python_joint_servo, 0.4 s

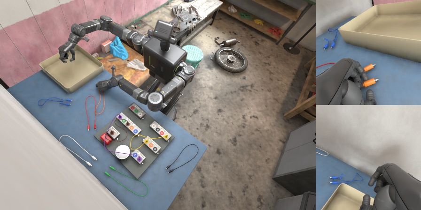R joints 80 87 -50 104 87 -50 20, 535 -433 188, 37 21 -90, 92 0 38, 11, tips 18 29 106, 17 65 108, 6 43 74, -10 40 66, -22 39 60. L joints 97 -1 -95 88 66 -46 68, 429 -242 -3, -25 -30 -92, -77 64 0, 11, tips 17 -29 106, 18 -65 108, 6 -43 74, -10 -40 66, -22 -39 60. Torso joints 185. Base. Camera 897 472 1103, -48 -23 -85, -62 78 13
right.servo_j([1.396, 1.525, -0.879, 1.815, 1.523, -0.871, 0.353])
right.gripper.move(0.011)
right.move_thumb(0.018, 0.029, 0.106)
right.move_index(0.017, 0.065, 0.108)
right.move_middle(0.006, 0.043, 0.074)
right.move_ring(-0.010, 0.040, 0.066)
right.move_little(-0.022, 0.039, 0.060)
left.servo_j([1.690, -0.018, -1.667, 1.543, 1.158, -0.802, 1.181])
left.gripper.move(0.011)
left.move_thumb(0.017, -0.029, 0.106)
left.move_index(0.018, -0.065, 0.108)
left.move_middle(0.006, -0.043, 0.074)
left.move_ring(-0.010, -0.040, 0.066)
left.move_little(-0.022, -0.039, 0.060)
torso.move(0.185)
base.move(0.000, 0.000, 0.000)

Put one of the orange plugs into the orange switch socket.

right.move_middle(0.006, 0.044, 0.073)
right.move_little(-0.021, 0.039, 0.059)
left.servo_j([1.687, -0.018, -1.669, 1.542, 1.155, -0.801, 1.181])
left.move_thumb(0.017, -0.028, 0.106)
left.move_index(0.018, -0.066, 0.108)
left.move_ring(-0.010, -0.040, 0.067)
left.move_little(-0.021, -0.039, 0.060)
